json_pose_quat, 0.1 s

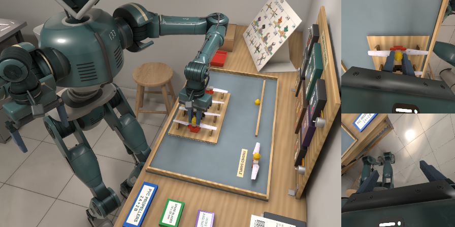R 280 -302 1059, 0 0 -100, 4 -100 0, 110. L 386 183 851, 0 0 -100, -98 -21 0, 20. Base. Camera 910 -468 1589, -54 54 -65, 73 69 -3
{"right": {"position": [0.280, -0.302, 1.059], "rotation": [0.000, 1.000, 0.021, 0.000], "gripper": 0.110}, "left": {"position": [0.386, 0.183, 0.851], "rotation": [0.001, -0.777, 0.629, 0.002], "gripper": 0.020}, "base": [0.000, 0.000, 0.000]}

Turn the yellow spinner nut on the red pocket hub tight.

{"left": {"position": [0.385, 0.183, 0.850], "rotation": [0.001, -0.588, 0.809, 0.006], "gripper": 0.000}}
